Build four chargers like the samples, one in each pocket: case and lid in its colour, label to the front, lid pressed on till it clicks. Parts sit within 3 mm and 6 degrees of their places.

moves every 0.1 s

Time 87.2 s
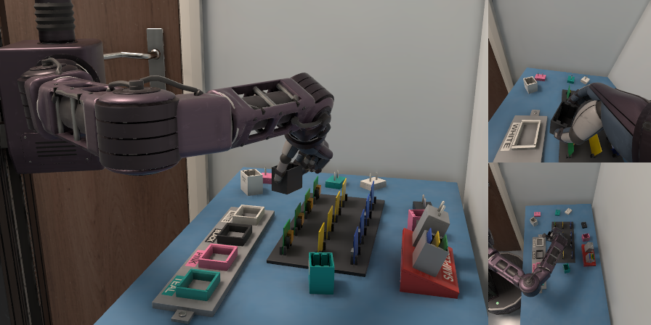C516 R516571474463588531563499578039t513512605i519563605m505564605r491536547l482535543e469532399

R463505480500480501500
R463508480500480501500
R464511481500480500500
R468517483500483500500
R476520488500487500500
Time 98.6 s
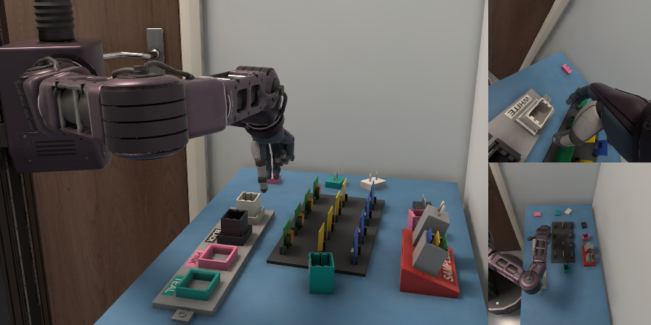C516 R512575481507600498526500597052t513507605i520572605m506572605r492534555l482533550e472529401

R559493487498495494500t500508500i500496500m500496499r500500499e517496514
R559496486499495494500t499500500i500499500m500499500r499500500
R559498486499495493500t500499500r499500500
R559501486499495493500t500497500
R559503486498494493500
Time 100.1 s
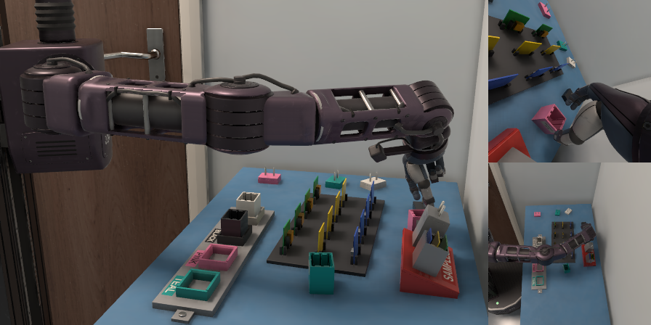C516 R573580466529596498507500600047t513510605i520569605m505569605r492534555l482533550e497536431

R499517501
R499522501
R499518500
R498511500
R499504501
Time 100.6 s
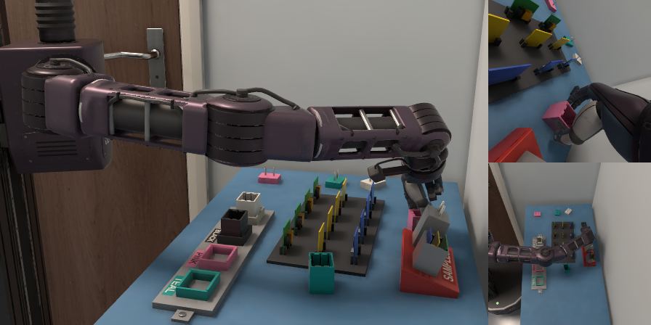C516 R573588466529596498507500600047t513510605i520569605m505569605r492534555l482533550e497541431

R499500501500501500500
Rt500505500i500495500m500495500
hold
Rt500505500i500495500m500495500
Rt500504500i500495500m500495500
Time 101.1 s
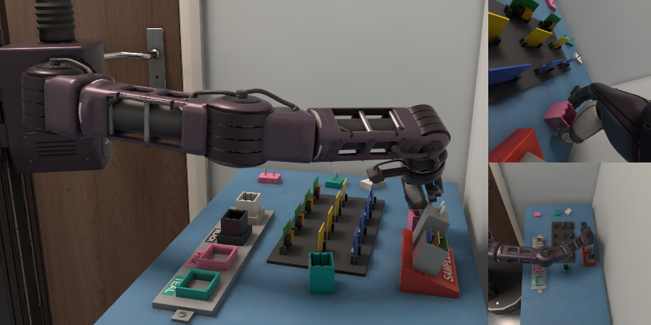C516 R573589466529596498508500600038t513514605i520564605m505565605r492534555l482533550e497541431

Rt500504500i500495500m500495500
Rt500504500i500495500m500495500
Rt500505500i500495500m500495500
Rt500501500i500499500m500499500
Rt501509498i499496499m500496498r500500499
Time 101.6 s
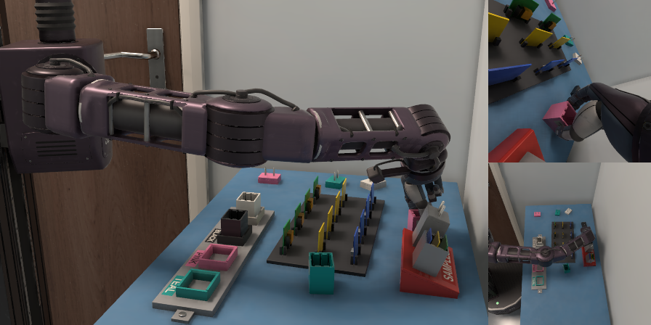C516 R573589466529596498508500600031t513516605i520559606m505560606r492534555l482533550e497541431

Rt501518495i499492498m500492497r500500497l500500498
R499498501t502524493i499489497m500489496
R499490501t502522493l501500498
R498480501500501500500t502523494i499488497m499488496r500500498l501501498
R492471504500507500500r500500498
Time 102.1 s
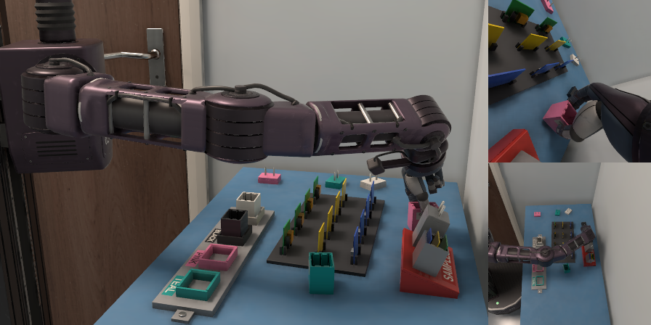C516 R573584466529596498509500600028t513519604i520559605m505559605r492534552l483533547e497539431

R486467508499514500500r500500498l500500498
R481471510500519500500t502523493r499500498l500500498e484473472
R479477511500520499500
R478483511501521500500r500500498l500500498
R479487511501520500500
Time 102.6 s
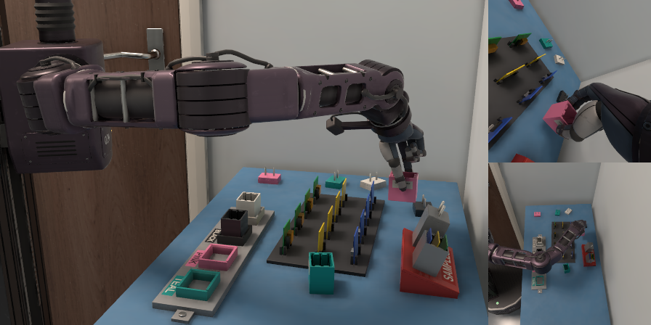C516 R565573470528595489537500593028t513519605i520559605m505559605r492534549l482533544e490528419

R483492509500517501500
R488497507500512501500
R493500504r499501499l500501500
R497500502500503500500
hold
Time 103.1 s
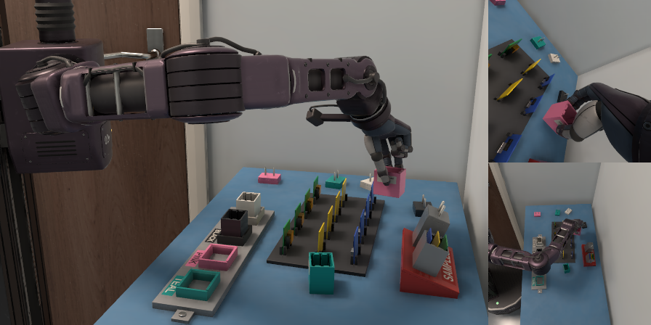C516 R560571472525596484553500585028t513519605i520559605m505559605r491534548l482534543e487523417

R499499502500500500500
hold
Rr500501499l500501499
B498500496
B492501485
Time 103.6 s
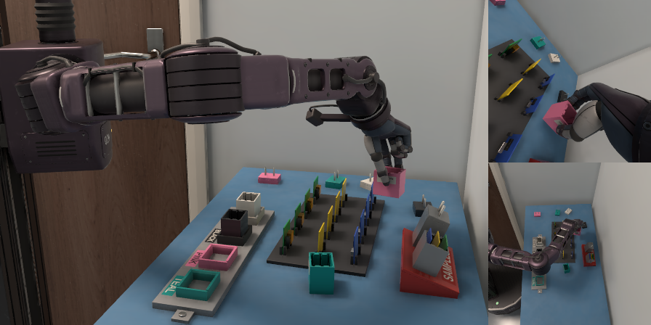C516 R559572472524596484553500584028t513519605i520559605m505559605r491535547l482535543e487523417

B484503468
B476505453
B469507440
B465508432
B463509428
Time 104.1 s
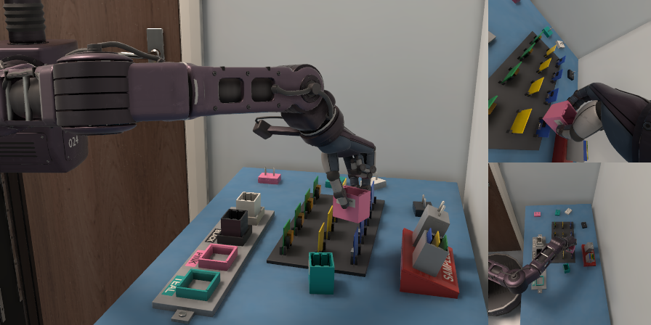C516 R535571444521596480569500572028t513519605i520559605m505559605r491535547l482535543e458523405

B464508430
B468507436
B473506445
B479505459
B487502476
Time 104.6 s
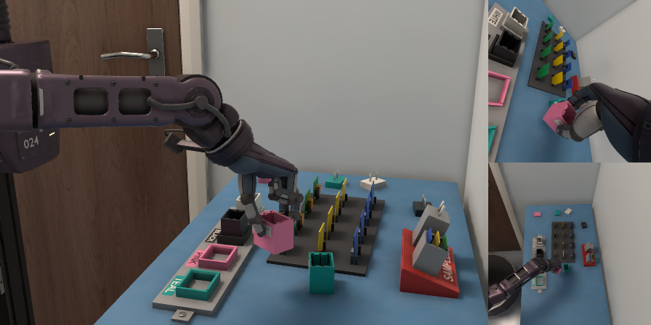C516 R507571422517596476582500557028t513519605i520559605m505559605r491535547l482535543e420523399

hold
hold
hold
hold
hold
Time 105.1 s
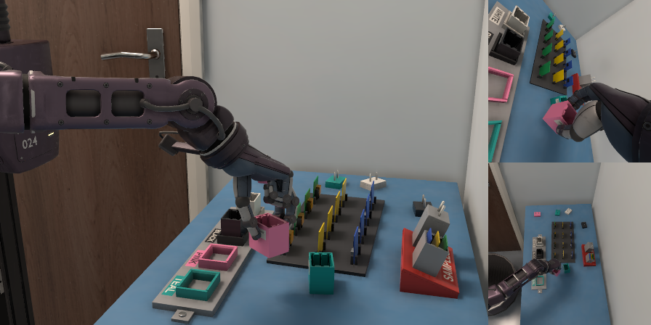C516 R506571421516596476582500557028t513519605i520559605m505559605r491535547l482535543e418523399

hold
hold
R496499506500506500500
R492499511500512500500
R488498515500517500500
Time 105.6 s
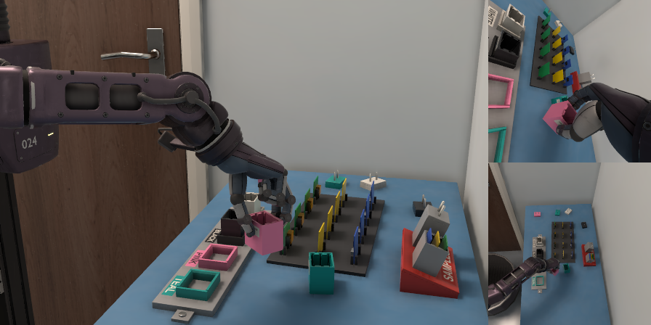C516 R504571424514596475588500548028t513519605i520559605m505559605r491535547l482535543e417522398

R487498517500519500500
R486499518499520500500
R487500518499521500500
R486501518500521500500
R486502518500521500500
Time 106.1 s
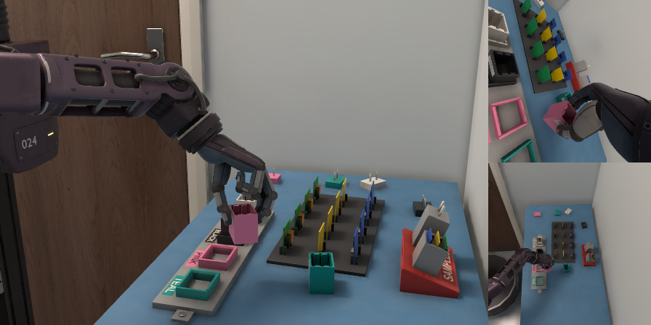C516 R498571431505596471598500519028t513519605i520559605m505559605r491535547l482535542e419519400

R486502518500521500500
R487504518500521500500e514489512
R487506518500521500500e516481517
R487508517500520500500e517477521
R489513515500517500500e517483520
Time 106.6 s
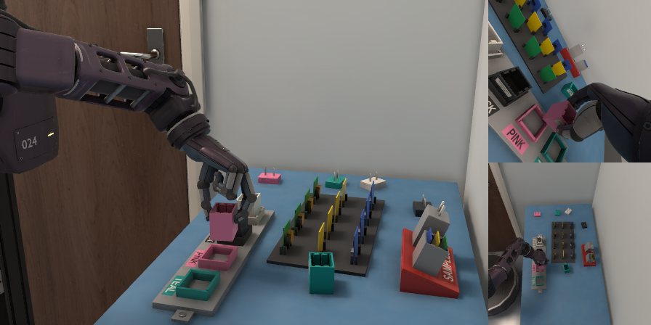C516 R491574439495596471599500484028t513519605i520559605m505559605r491535547l482535542e426512407

R491518512500514500500e517490518
R495517507500508500500e512495513
R497512504e507497508
R499506501
hold
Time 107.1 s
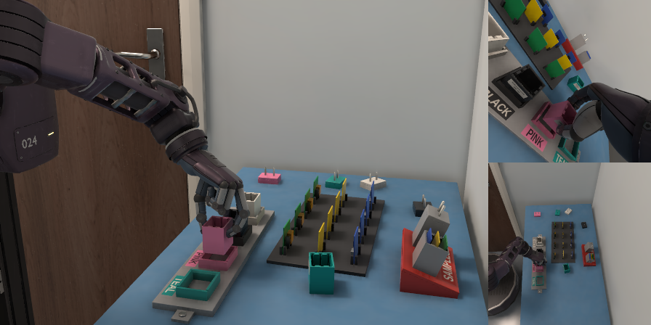C516 R489581442492596472596500472028t513519605i520559605m505559605r491535547l482535542e431509413

hold
hold
R499502501501500500500
R499504501501500499500
R499507501501500499500
R499509501
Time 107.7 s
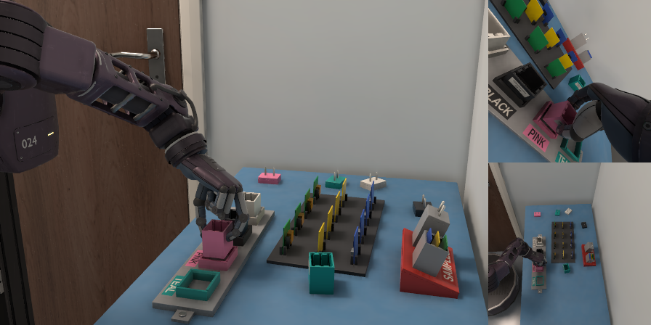C516 R489583442492596473596500472028t513519605i520559605m505559605r491535547l482535542e431511412

R499510501
R500509501
R500505501
hold
hold
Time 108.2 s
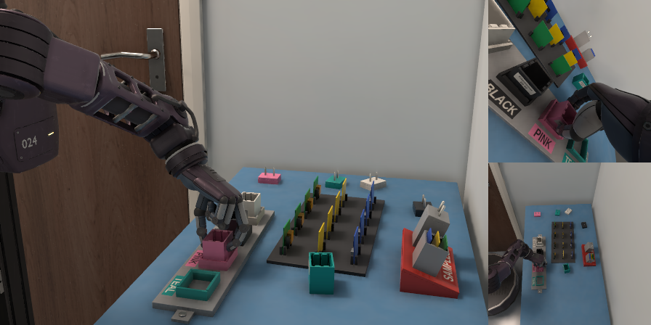C516 R489586442492596473596500472028t513519605i520559605m505559605r491535547l482535543e432513412

hold
Rt500512498i499494499m500494499
Rt499500500i500499500m500499500
Rt500498500i500502500m500502500
R500500501t500496500i500504500m500504500
Rt500493500i500508500m500508500r500500501l500500501
Rr500499505l500498504
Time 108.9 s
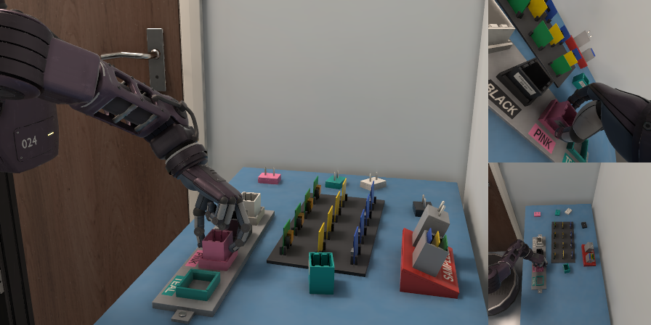C516 R489586442492596473596500472041t513512605i520565606m505565606r491535547l481535543e432513412

Rt500497500i500504500r500499504l500499503
Rm500501500l501499505
R499493501t500501500r500500502
R499481501l501499503
R506471498501499500500t500499500i500502500m500502500r500500502l500499502e490483498
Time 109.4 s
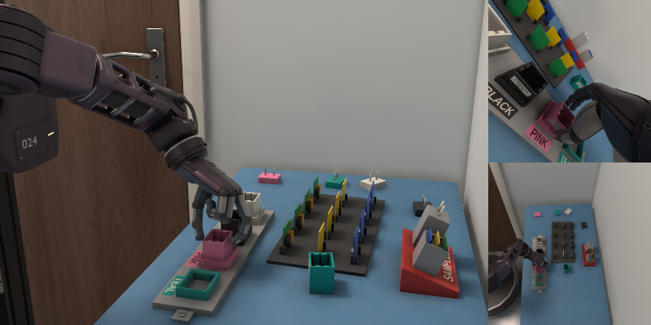C516 R489582442492596473596500472044t513511605i520567606m505568606r492534553l482533549e431512412

R517468493504497499500r500500502l500500501e489485497
R530473487507495498500l500500501
R540482482509494498500r500500502
R546492479510493498500
R549498478510492497500
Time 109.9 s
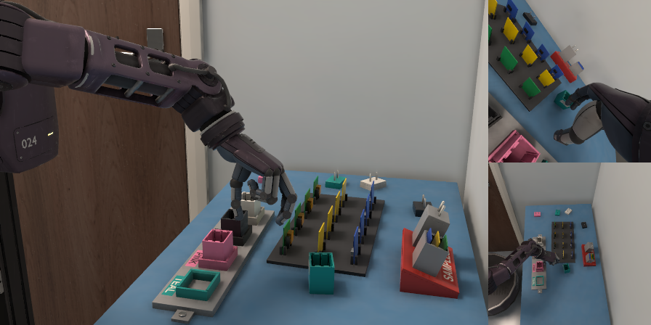C516 R506573434496599486598501481047t512510605i520569606m505569606r492534555l482533550e428510410

R548504478510492497500e513520504
R546510479510492498500
R538514483508494498500
R525518489505496498500
R512516495503498499500
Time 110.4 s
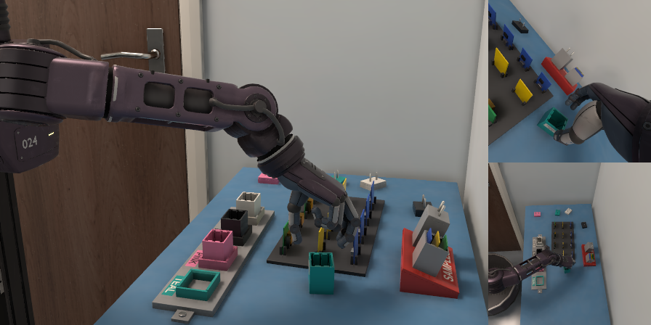C516 R524578426499600499600500491047t512510605i520569606m505569606r492534555l482533550e436522413

R504509499
hold
hold
R499509502
R500517501
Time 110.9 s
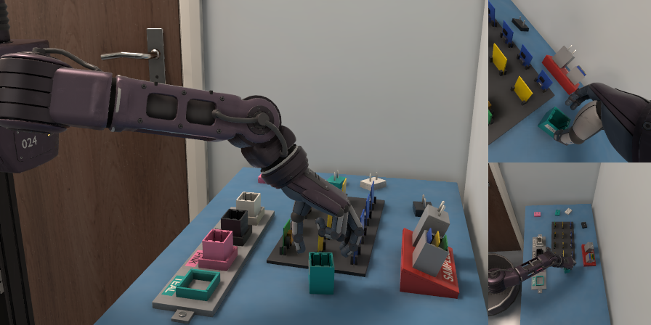C516 R525582426500600500600500491047t512510605i520569606m505569606r492534555l482533550e437525414

R500522501
R500518501
R499512502
hold
hold
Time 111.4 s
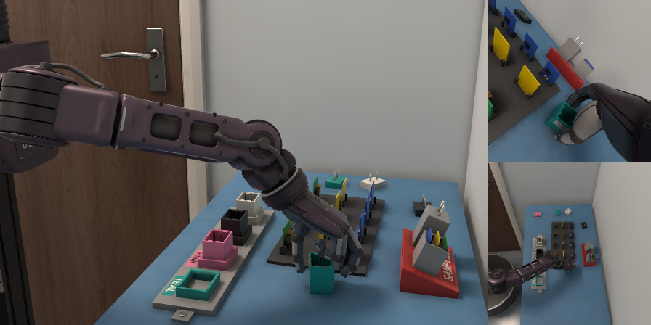C516 R525589426500600500600500491047t512510605i520569606m505569606r492534555l482533550e438529414

Rt500505500i500495500m500494500
hold
Ri500495500m500494500
Rt500504500i500494500m500494500
Rt500505500i500494500m500494500
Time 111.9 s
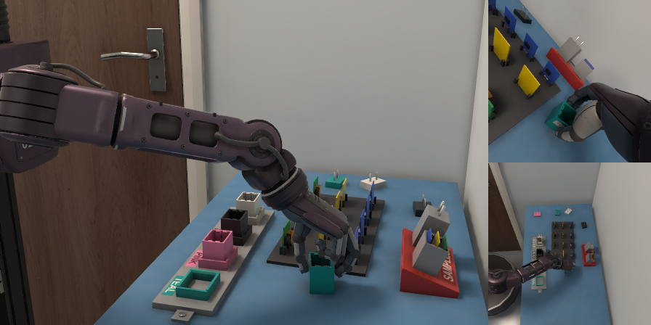C516 R525589426500600500600500491033t513516605i520562606m505561606r492534555l482533550e438529414

Ri500494500m500494500
Rt500500499i500494500m500499500
Rt500506498i499497499m500497498
Rt501516496i499494498m500493497r500500498l500500498
Rt502525494i498491497m500490496l501500498
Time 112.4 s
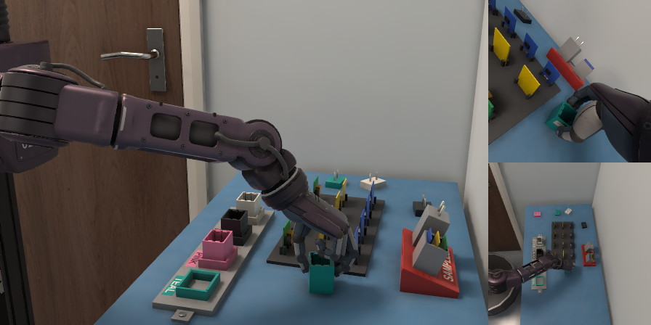C516 R525589426500600500600500491029t512517604i520558605m506558605r492534554l482533549e438529414

R499498501t502525493i499489497m499489496r500500498
R499489501t502523494r500500498l501501498
R497480500r500500498l501500498e496486498
R487472499499502500500r500500498l500500498
R474470498499504500500r500500498l500500498
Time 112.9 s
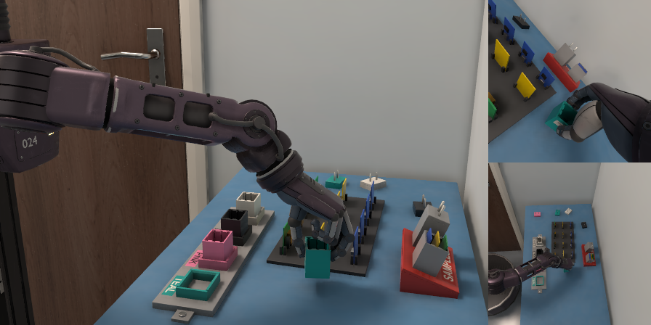C516 R522581426500600500599500490028t512518604i520558605m505558605r492534551l482533546e436524413

R460474497500505500500
R452481496500506500500r500500498l500500498
R447487496500507500500
R446492496500508500500e457489476
R446498496501507501500r500501498l500501499e457495478
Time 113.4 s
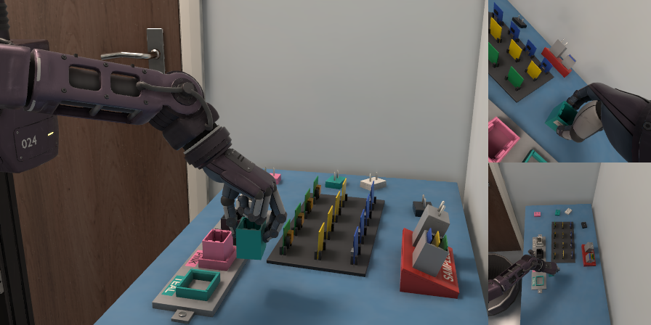C516 R498574423501600499598499479028t512518604i520558605m505558605r492534549l482533544e417515400

R448504496500507501500e460501481
R457512497500506501500
R470517498500504501500
R484517500500502501500
R494513501
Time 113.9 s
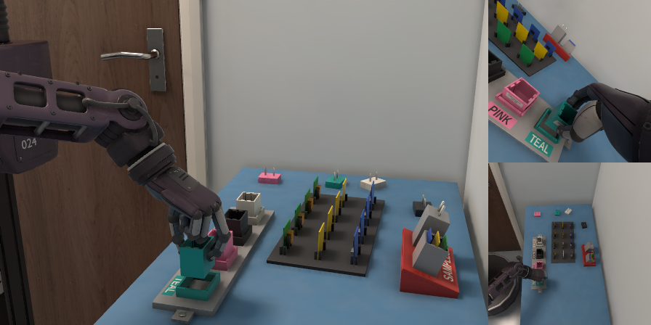C516 R483580421500600500596500472028t512518604i520558605m505558605r492535548l482534543e404518394

R499507501
hold
hold
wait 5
R500502501501500499500
R500504501502500499500
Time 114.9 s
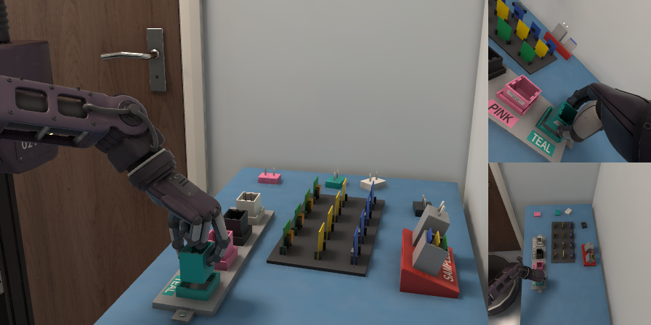C516 R483581421500600500596500472028t512518604i520558605m505558605r492535548l482534543e404519393

R500508501
R500509501
R500510501
R500509501
R500506501
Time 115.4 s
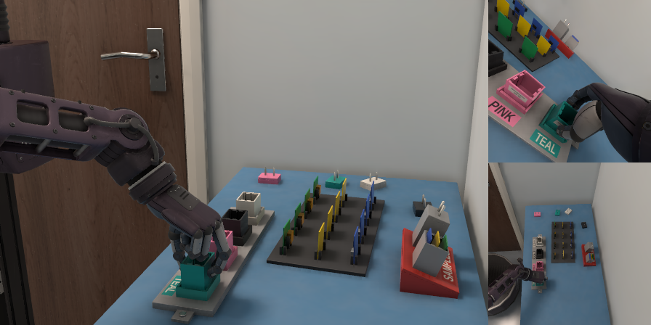C516 R483586421501600502596500472028t512518604i520558605m505558605r492535548l482534543e405522393

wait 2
Rt502518496i499491498m500492498r500501500l500501499
Rt501506499i499497499m500497499l500501500
Rt500499500i500501500m500501500r500499500l500500501
Rt500497500i500503500m500503500r500499500l500499501
R499500501t500495500i500505500m500505500l500499500
Rt500494500i500508500m500508500r500500503l500500501
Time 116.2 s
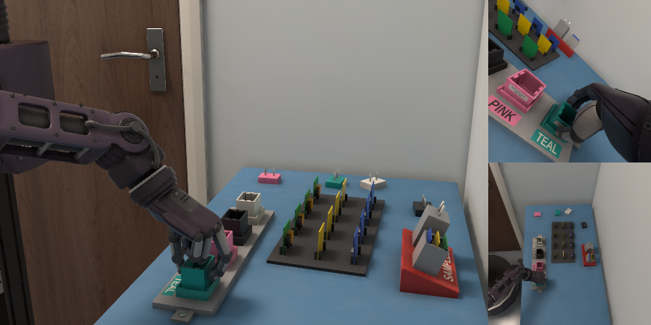C516 R483586421501600502596500472035t512514605i520561605m505561605r492534548l481534544e405522393

Rt500496500i500506500m500506500l500500503
Rt500499500r499501504l501499503
R500497501r500499504l500500502
R500487501r500499504l501499503
R503475502e498487502
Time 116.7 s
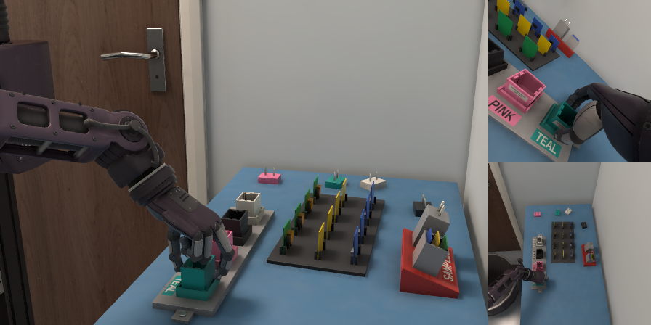C516 R483586421501600502596500472044t512511605i520567605m505567605r492534553l482534547e404522393

R516470507500501499500l501499502e510482507
R531471513499501498500t500506500i500494500m500494500r500500501l500500502e527482515
R546479519498501497500t500512500i500488500m500488500l500500501e539486521
R554485522498501496500t500512500i500488500m500488500e546490527
R557492523498502496500t500503500i500499500m500498500
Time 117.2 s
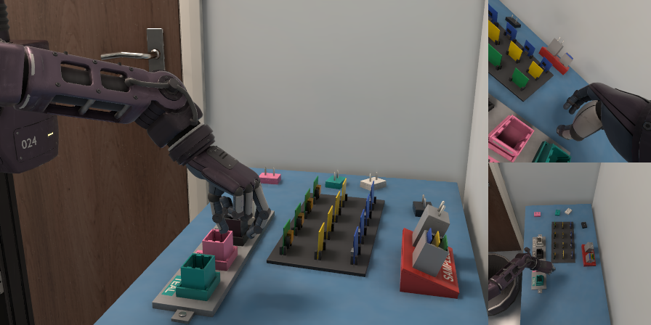C516 R499573428504600500595496470024t512521605i520557606m505557606r492533555l482533550e418514401

R558495523498502496500t501507498i499496499m500496498r500500499l500500499
R557499524498501496500t500504500i500496500m500496500r500501500l501500500
R557502524498501495500t501505499i499496499m500496499l501500500
R557506523498501495500t501511497i499493498m500494498r500500498l500501498
R554510521498501496500t500502500i500498500m500499500r500499500l499500500e538519546
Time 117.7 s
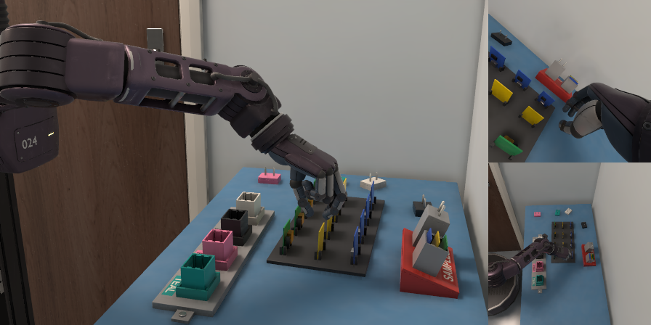C516 R528573439510599497594490468011t513529603i519552604m505552604r492534555l483533549e440518420

R541515517498501497500t500508498i500496499m500496499r500500499l500500499
R527517512t500498501i500502501m500500501r500500501l500500501
R513512505499500498500t499495501i500503501m500502501
Rr500500501l500500501
R500500500
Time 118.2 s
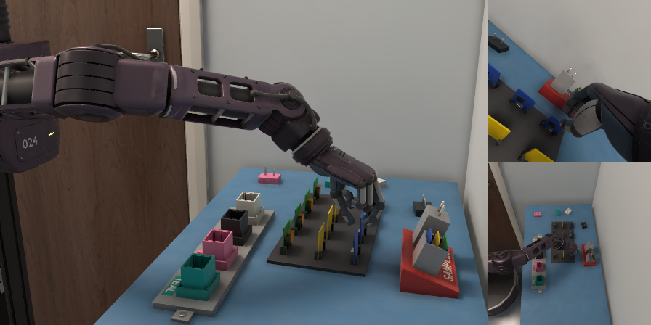C516 R541579444512599495594487468010t513529604i519552605m505551605r492534555l482533549e449525432

Rt500498501
hold
hold
R500508501
R499515501t500506500i500495500m500496500
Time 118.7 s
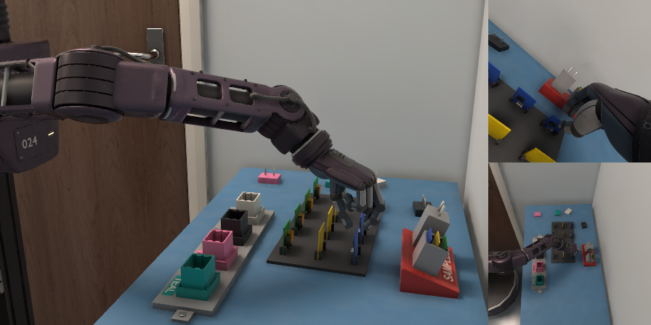C516 R541581444513599495594486468014t512526605i519553605m505552605r492534555l482533550e449526432

R499514501
Rt500506500i500494500m500495500
Rt500505500i500494500m500495500
Rt500505500i500494500m500495500
Rt500504500m500495500
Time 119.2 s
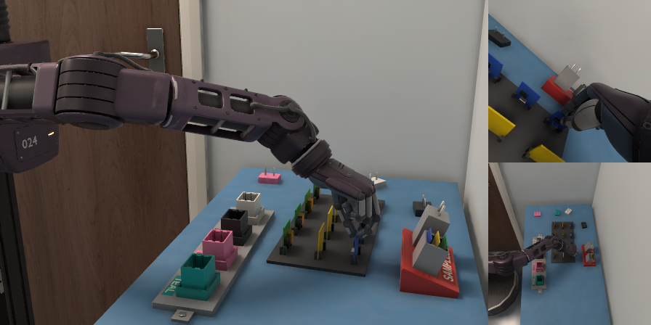C516 R541583443513599495594486468000t512533605i520545606m505545606r492534555l482533550e450528432

R500500501t501510496i499495498m500497498
Rt504527486i497488493m499490493r500500498l500500498
Rt506539473i495481489m498483488
Rt507540470i494478487m498481487r500500497l501500498
R499497501t507538472m498480487l501501498
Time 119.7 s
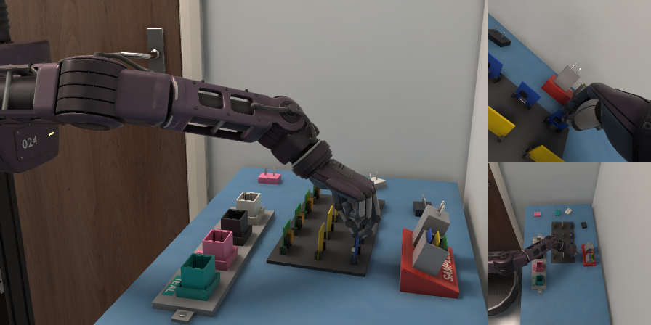C516 R541584443513599495594486468000t513537604i520545605m505545605r492534553l482533548e450528432

R499486501r500500498
R497474500i494477486m498480486r500500498l500500498
R485467496500500499500r500500498l500500498
R471468490e477470471
R458473484500499499500r500500498l500500498e467469461
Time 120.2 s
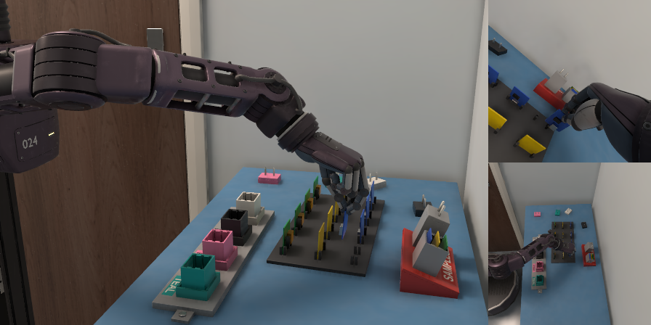C516 R534571441514599495593485468000t513537604i520544605m505545605r492534550l482534545e445520426

R450478480499499499500
R446484479499499499500
R445488479500499499500r500501499l500501499
R444491479500499499500
R444494479500499499500e449497466
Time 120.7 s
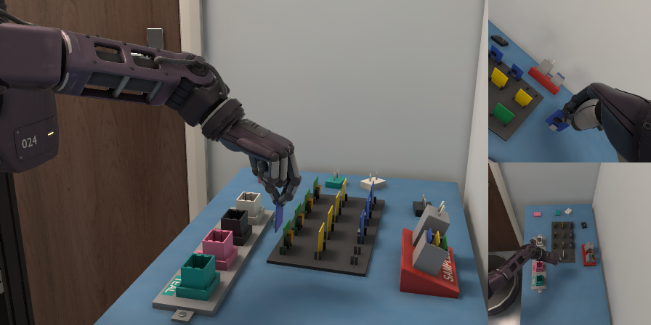C516 R510565431517598495594482469000t513537604i520544605m505545605r492534548l482534543e424512405

R444498479499498499500e448501470
R446502480r499501499e447506473
R454509483500499500500
R465515488500499500500
R481515494
